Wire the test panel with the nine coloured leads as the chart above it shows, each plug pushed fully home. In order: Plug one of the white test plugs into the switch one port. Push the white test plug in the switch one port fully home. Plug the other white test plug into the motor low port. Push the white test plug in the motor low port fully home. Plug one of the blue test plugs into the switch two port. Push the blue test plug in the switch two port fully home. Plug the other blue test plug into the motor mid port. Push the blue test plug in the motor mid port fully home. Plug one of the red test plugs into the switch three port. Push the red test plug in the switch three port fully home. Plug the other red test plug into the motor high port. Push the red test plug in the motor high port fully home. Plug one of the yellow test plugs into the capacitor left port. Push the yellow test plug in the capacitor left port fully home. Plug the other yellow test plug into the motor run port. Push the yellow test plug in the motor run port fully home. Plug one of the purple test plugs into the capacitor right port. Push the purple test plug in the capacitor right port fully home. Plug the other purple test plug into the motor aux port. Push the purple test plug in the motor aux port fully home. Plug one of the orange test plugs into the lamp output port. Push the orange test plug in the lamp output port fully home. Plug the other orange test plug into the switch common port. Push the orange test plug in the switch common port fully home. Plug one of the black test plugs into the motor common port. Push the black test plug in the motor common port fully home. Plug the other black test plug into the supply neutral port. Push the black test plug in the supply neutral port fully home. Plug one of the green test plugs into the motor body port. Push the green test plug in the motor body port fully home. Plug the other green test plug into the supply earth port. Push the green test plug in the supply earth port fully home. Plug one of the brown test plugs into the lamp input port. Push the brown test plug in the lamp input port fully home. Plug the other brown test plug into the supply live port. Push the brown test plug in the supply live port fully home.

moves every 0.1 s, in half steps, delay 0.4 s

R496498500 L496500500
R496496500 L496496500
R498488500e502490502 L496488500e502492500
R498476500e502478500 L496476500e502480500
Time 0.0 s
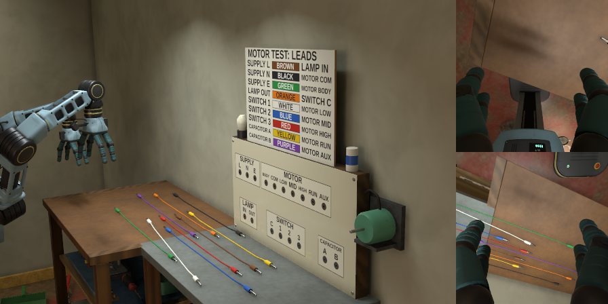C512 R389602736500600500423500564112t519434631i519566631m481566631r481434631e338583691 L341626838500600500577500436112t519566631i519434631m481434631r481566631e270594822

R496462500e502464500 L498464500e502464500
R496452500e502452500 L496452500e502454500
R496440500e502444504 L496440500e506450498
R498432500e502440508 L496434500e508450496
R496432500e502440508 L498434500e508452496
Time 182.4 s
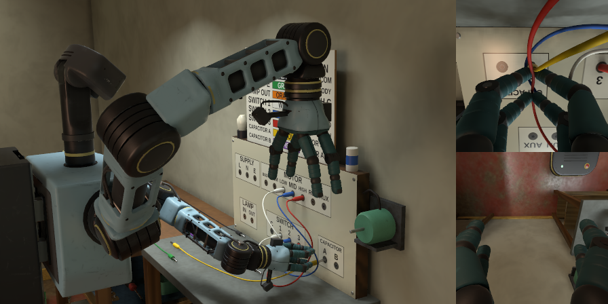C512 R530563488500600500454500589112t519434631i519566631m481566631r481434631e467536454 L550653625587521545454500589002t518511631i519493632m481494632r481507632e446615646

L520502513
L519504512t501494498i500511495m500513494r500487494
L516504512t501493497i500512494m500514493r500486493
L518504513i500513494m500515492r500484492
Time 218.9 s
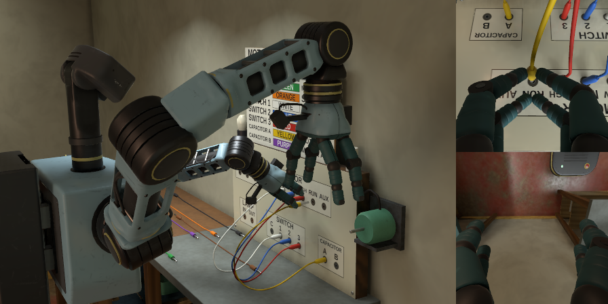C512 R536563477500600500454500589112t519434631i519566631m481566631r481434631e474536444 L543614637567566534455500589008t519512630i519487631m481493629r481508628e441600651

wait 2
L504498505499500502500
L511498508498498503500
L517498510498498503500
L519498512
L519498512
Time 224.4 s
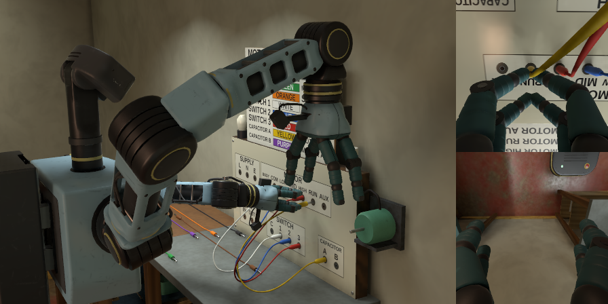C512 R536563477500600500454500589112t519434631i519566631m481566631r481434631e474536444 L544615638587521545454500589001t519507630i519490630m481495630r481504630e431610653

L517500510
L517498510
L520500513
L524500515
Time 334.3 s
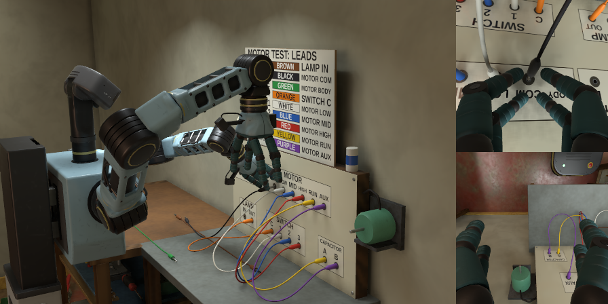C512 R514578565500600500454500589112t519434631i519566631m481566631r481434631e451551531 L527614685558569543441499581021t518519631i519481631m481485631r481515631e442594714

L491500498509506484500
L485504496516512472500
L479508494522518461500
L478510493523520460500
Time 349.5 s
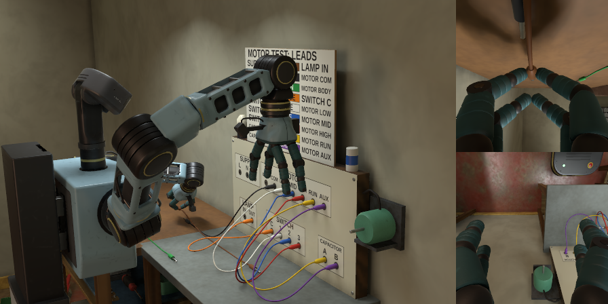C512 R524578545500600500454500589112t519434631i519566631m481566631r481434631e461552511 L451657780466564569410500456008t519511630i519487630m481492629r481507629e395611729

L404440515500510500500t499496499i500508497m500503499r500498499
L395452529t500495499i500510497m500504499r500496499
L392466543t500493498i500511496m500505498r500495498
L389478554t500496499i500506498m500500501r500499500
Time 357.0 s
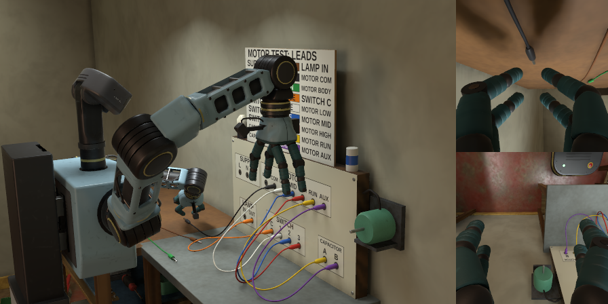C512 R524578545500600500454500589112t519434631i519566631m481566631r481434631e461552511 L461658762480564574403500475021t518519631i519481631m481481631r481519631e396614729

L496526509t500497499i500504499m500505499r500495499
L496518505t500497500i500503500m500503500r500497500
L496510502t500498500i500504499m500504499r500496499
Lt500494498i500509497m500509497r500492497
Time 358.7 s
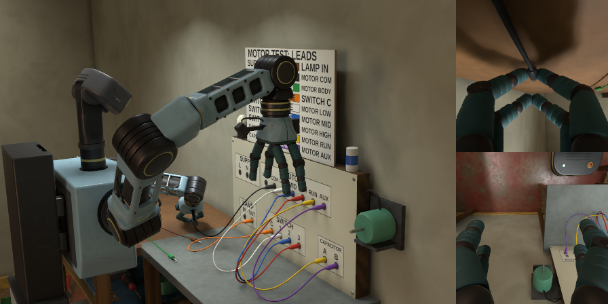C512 R524578545500600500454500589112t519434631i519566631m481566631r481434631e461552511 L461665767481564574403500476007t518512630i519488630m481494628r481506628e396616728

L498490499
hold
hold
L499486494500506500500
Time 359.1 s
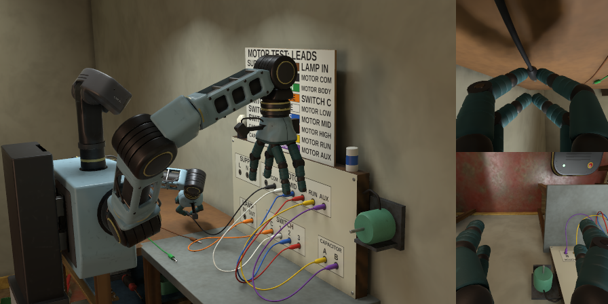C512 R524578545500600500454500589112t519434631i519566631m481566631r481434631e461552511 L461659767481564574403500476008t518512630i519488630m481492629r481508629e395614729

L500468487498514499500
L502440474498526499500
L505418461498538499500
L512402441498554499500i500506498m500501499r500499499
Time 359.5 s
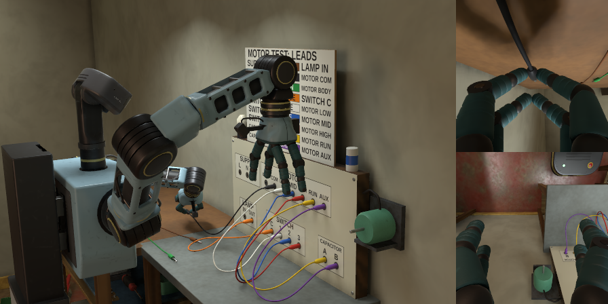C512 R524578545500600500454500589112t519434631i519566631m481566631r481434631e461552511 L461658767481564574403500476008t518512630i519488630m481492629r481508629e395614729

L520396427500566500500t500496499i500507497m500503499r500497499
L525394414500574500500t500495498i500509496m500504498r500496498
L532398404500578500500t500494498i500510496m500505498r500495498
L539406399500582500500t500493497i500511496m500506497r500494497
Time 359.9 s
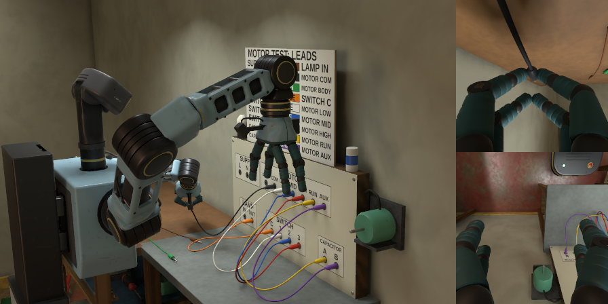C512 R524578545500600500454500589112t519434631i519566631m481566631r481434631e461552511 L462648762494565576400500492008t518512630i519488630m481492629r481508629e390611729

L545414394500582500500t500492497i500512495m500508497r500493497
L551422393500582500500
L555430394500582500500t501491497i500513495r500492497
Re500500500 L560442400500576500500m500507496e509484502
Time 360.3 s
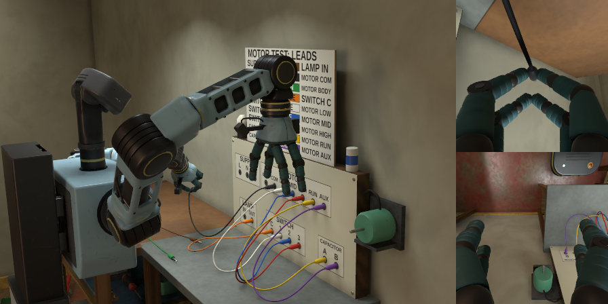C512 R523578545500600500454500589112t519434631i519566631m481566631r481434631e461552511 L467631748525565572406500533008t518512630i519488630m481494629r481506628e381605729

L563456410500568500500
L568470424498558499500
L570482438498550499500
L569492459500538497500
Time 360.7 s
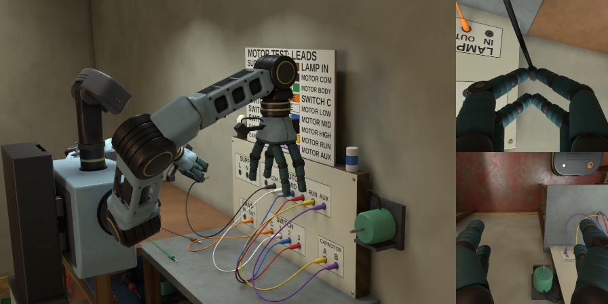C512 R524578545500600500454500589112t519434631i519566631m481566631r481434631e461551511 L477618731554565553430500572007t519512630i519488630m481494629r481506629e378601729

L564498478500526497500
L557504498
L549506512
L538506516
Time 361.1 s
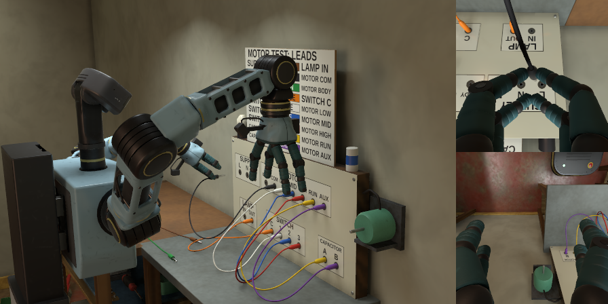C512 R524578545500600500454500589112t519434631i519566631m481566631r481434631e461551511 L489614718568566533457500590007t519511630i519488630m481494628r481506629e383600730

L528504513500502500500
hold
Lt499495498i500509496m500504498r500497498
L500500500t499497499i500505498m500500501r500501500
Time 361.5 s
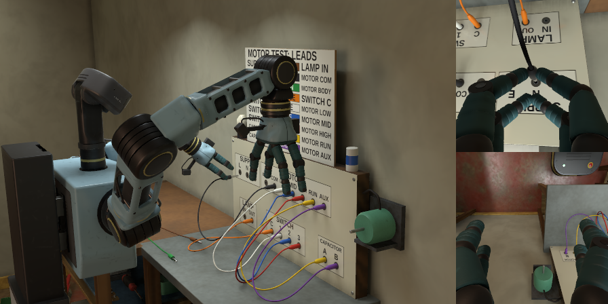C512 R524578545500600500454500589112t519434631i519566631m481566631r481434631e461552511 L498614718571565527464500593007t519511630i519488630m481494628r481506629e391602730

hold
Lt500497499m500501500
hold
L502498501500498500500
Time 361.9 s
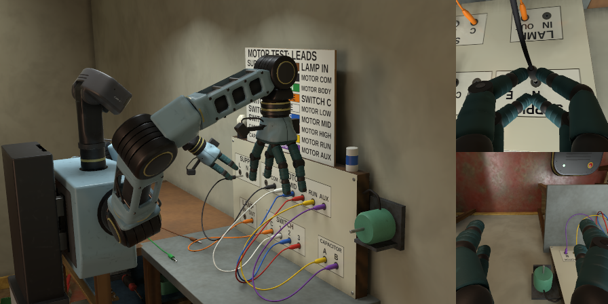C512 R524578545500600500454500589112t519434631i519566631m481566631r481434631e461552511 L501615719571565527465500594007t519512630i519488630m481494629r481506629e394602730

L508498503498494503500
L514498508495492506500
L518498509
L520498510499496504500
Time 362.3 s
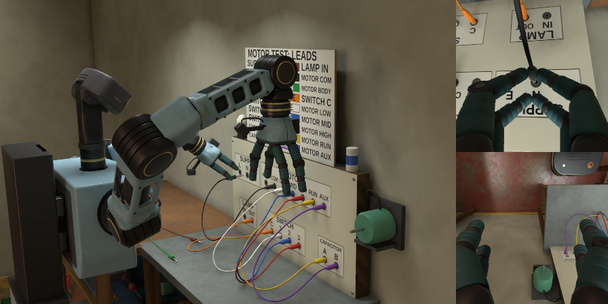C512 R524578545500600500454500589112t519434631i519566631m481566631r481434631e461552511 L501615719571565527465500594008t518512631i519488630m481493629r481507629e394602730

L518498509
L516498509502498497500
L510498507504500491500
L505500504505500486500t500498500i500503499
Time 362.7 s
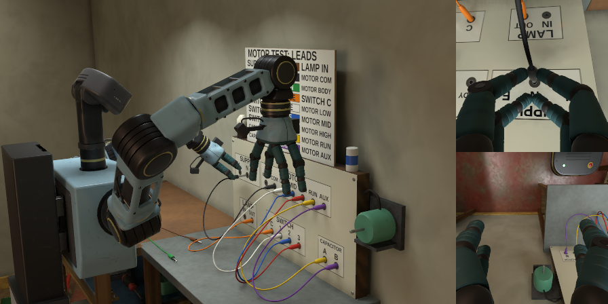C512 R524578545500600500454500589112t519434631i519566631m481566631r481434631e461552511 L504615720568568528462501592008t518512631i519488630m481493629r481508629e398602730

L500500500506500489500t500499500i500501500m500501500
Lt500502500i500498500m500498500r500502500
Lt500504500i500496500m500496500r500504500
Lt500506500i500494500m500492501r500507501
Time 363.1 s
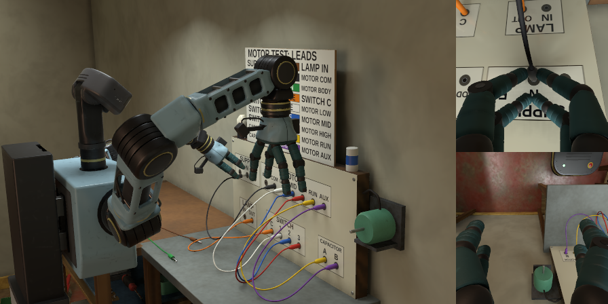C512 R524578545500600500454500589112t519434631i519566631m481566631r481434631e461552511 L506615722569566529461500592008t518512631i519488630m481493629r481508629e400602730

Lm500491501r500508501
Lm500492501r500507501
Lr500505501
Lr500503501
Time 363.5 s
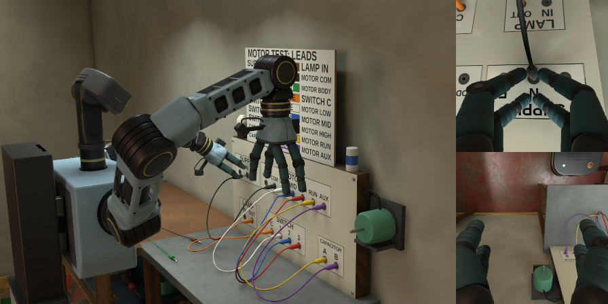C512 R524578545500600500454500589112t519434631i519566631m481566631r481434631e461552511 L507615722572563531461500592014t518515631i519485631m481491629r481510629e399603730

hold
L497498500501500496500
L494500498504496488500
L490502497509494479500
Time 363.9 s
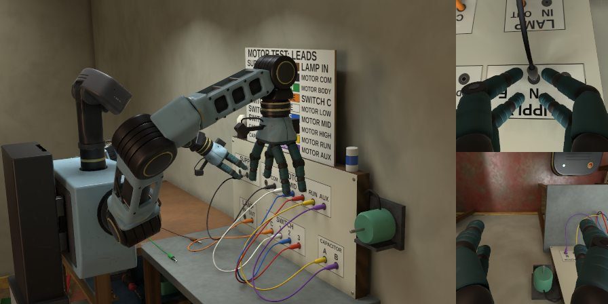C512 R524578545500600500454500589112t519434631i519566631m481566631r481434631e461552511 L507615722572563531461500592021t518519631i519481631m481482631r481518630e399603730

L486506495515492471500m500499500r500501500
L483508492515490466500
L482506491515492466500
L484502491513494472500
L489500494508496483500
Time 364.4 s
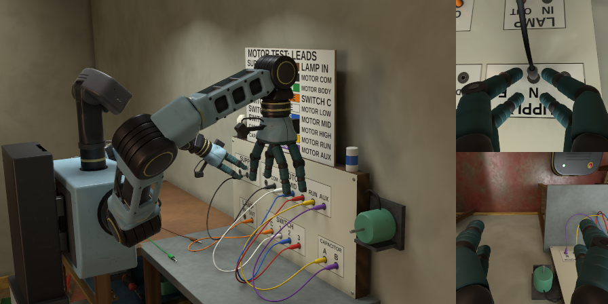C512 R524578545500600500454500589112t519434631i519566631m481566631r481434631e461552511 L506615722574558533459500591021t518519631i519481631m481482631r481518631e397604730

hold
hold
hold
hold
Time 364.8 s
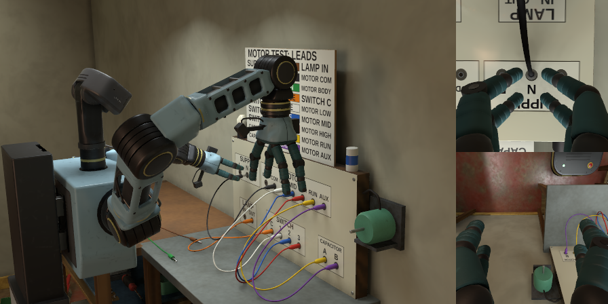C512 R524578545500600500454500589112t519434631i519566631m481566631r481434631e461552511 L504615721581541541455500589021t518519631i519481631m481481631r481519631e391606730

L492500497503500492500t500495500i500504500m500504500r500496500
L488500493508500486500
L486500492509500482500t500495500i500504500r500496500
L489500494509500482500t500495500i500504500m500504500r500496500
L492500497506500485500t500495500i500504500m500504500r500496500
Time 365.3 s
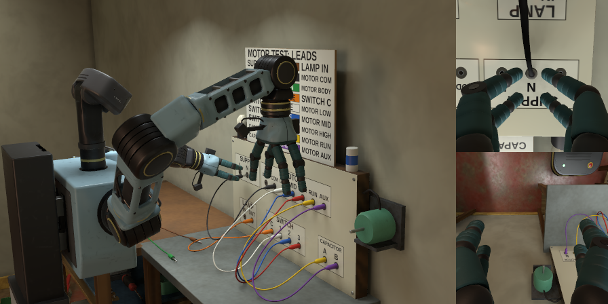C512 R524578545500600500454500589112t519434631i519566631m481566631r481434631e461552511 L504615721582538543454500589021t518519631i519481631m481481631r481519631e390607730

L495500496507500488500t500495500i500504500m500504500r500496500
L497500498504500491500t500495500i500504500m500504500r500496500
L496500499503500492500t501500500i500502500m500504500r500496500
Li500499500m500504500r500496500
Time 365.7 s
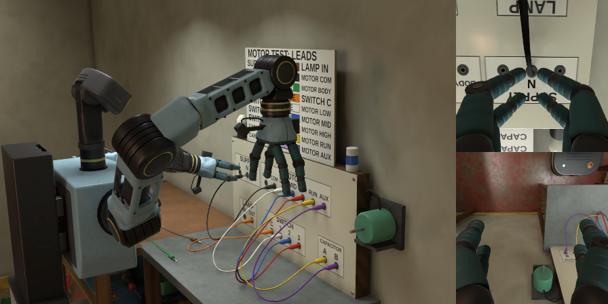C512 R523578545500600500454500589112t519434631i519566631m481566631r481434631e461552511 L502615720585529544454500589011t518513631i519485631m481485631r481515631e387608730

L497500500502500497500t500501499m500504500r500496500
Lm500504501r500496501
Lm500504500r500496500
Lt500490496i500515494m500513494r500487493
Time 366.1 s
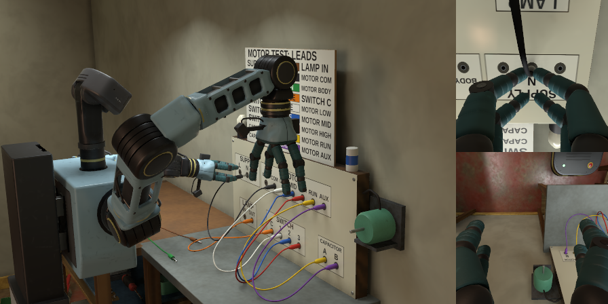C512 R524578545500600500454500589112t519434631i519566631m481566631r481434631e461552511 L502615720587522545454500589005t518509632i519488631m481490631r481510631e386608729

L498498499t500481490i500529484m500526482r500474482
Lt500475485i500537474m500535472r500465472
hold
L500498500m500533474
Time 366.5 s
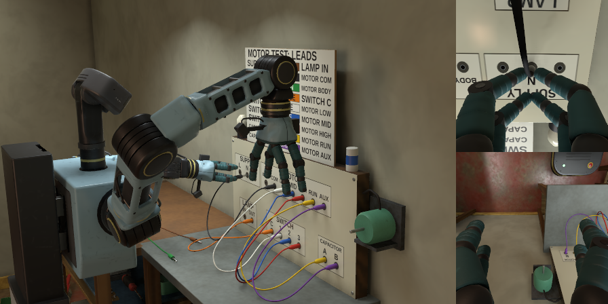C512 R524578545500600500454500589112t519434631i519566631m481566631r481434631e461552511 L502615720587521545454500589007t519510631i519487631m481493632r481507632e386609729

L503498502
L508496503
L512496507
L517496508
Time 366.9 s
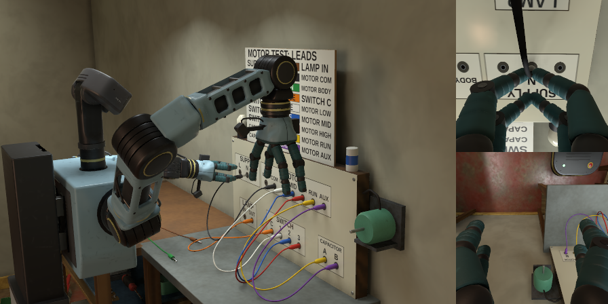C512 R524578545500600500454500589112t519434631i519566631m481566631r481434631e461552511 L502615720587521545454500589001t519507630i519490630m481495630r481505630e386609729

L518498509
L518500509
L517498510
L522500511
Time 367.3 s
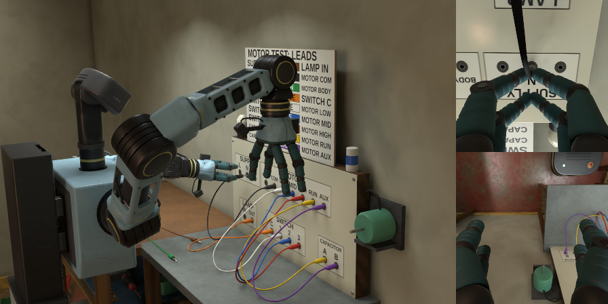C512 R523578545500600500454500589112t519434631i519566631m481566631r481434631e461552511 L502615720587521545454500589001t519507630i519490630m481495630r481505630e386609729

L525500514
L529500515
L529500515
L523500513
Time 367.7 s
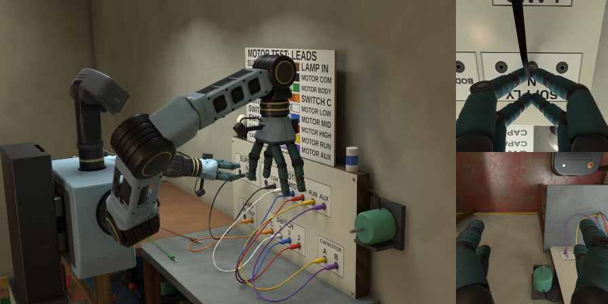C512 R523577545500600500454500589112t519434631i519566631m481566631r481434631e462551511 L504615721587521545454500589001t519507630i519490630m481495630r481505630e388609729

hold
L516500509t500478487i500533477m500531476r500468476
L509500504t500488493i500521488m500518487r500481487
L502500501t500504500i500501498m500497498r500503498
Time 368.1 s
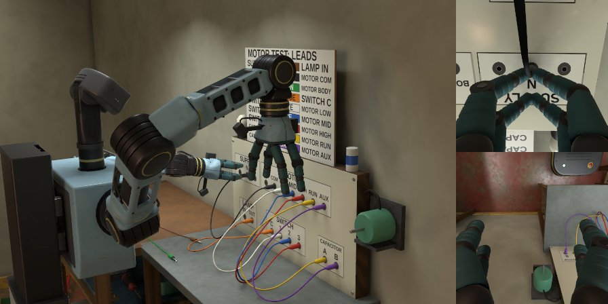C512 R523577545500600500454500589112t519434631i519566631m481566631r481434631e462551511 L507615722587522545454500589001t519507629i519490630m481495630r481505630e390610730

L500500500t500511502i500491501m500486501r500514501
Lt500512502i500489502
Lt500511502i500489503r500511502
L494498498t500504500i500495501
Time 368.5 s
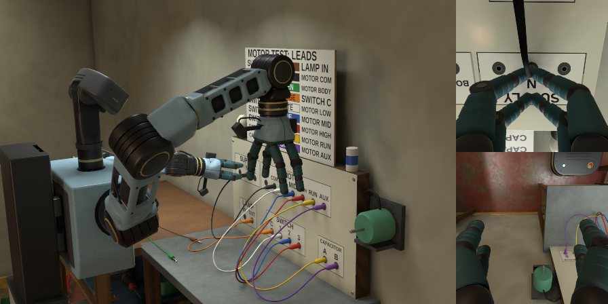C512 R523577544500600500454500589112t519434631i519566631m481566631r481434631e462551511 L507615722587522545454500589001t519508629i519490630m481495630r481505630e390610730

Lt500499500i500499500
L496498499500500500500t500498500i500501500
hold
hold
